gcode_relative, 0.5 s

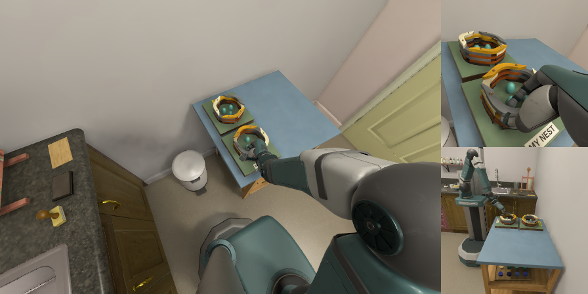R 216 448 88, -26 37 -89, 81 59 0, 7, tips 15 30 125, 16 61 126, 7 44 71. Base. Head 62 63. Camera -30 229 740, 21 40 -89, 88 -47 0

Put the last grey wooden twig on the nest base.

G91 G1 X0.0 Y0.2 Z0.9 A0.0 B0.0 C0.0 S14.9
M100 (thumb) -0.2 -1.5 0.1
M100 (index) -0.9 4.5 -0.1
M100 (middle) 0.1 0.1 4.0
